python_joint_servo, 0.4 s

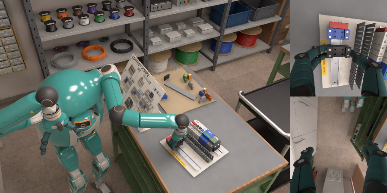R joints 140 78 -73 99 128 -116 -28, 377 -225 386, 0 0 -100, 0 100 0, 126, tips 0 -75 146, 12 74 147, -12 74 147. L joints 120 -10 112 84 75 84 37, 533 327 60, -13 19 -97, 9 98 18, 53, tips 0 35 145, 12 -35 147, -12 -36 147. Torso joints 438. Base. Camera 1066 -432 1215, -54 51 -67, 67 74 2
right.servo_j([2.450, 1.356, -1.278, 1.720, 2.242, -2.024, -0.487])
right.gripper.move(0.126)
right.move_thumb(0.000, -0.075, 0.146)
right.move_index(0.012, 0.074, 0.147)
right.move_middle(-0.012, 0.074, 0.147)
left.servo_j([2.090, -0.169, 1.957, 1.461, 1.314, 1.464, 0.647])
left.gripper.move(0.053)
left.move_thumb(0.000, 0.035, 0.145)
left.move_index(0.012, -0.035, 0.147)
left.move_middle(-0.012, -0.036, 0.147)
torso.move(0.438)
base.move(0.000, 0.000, 0.000)

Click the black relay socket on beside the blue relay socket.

left.servo_j([2.086, -0.171, 1.958, 1.462, 1.318, 1.460, 0.646])
left.gripper.move(0.039)
left.move_thumb(0.000, 0.013, 0.139)
left.move_index(0.012, -0.016, 0.143)
left.move_middle(-0.012, -0.017, 0.143)
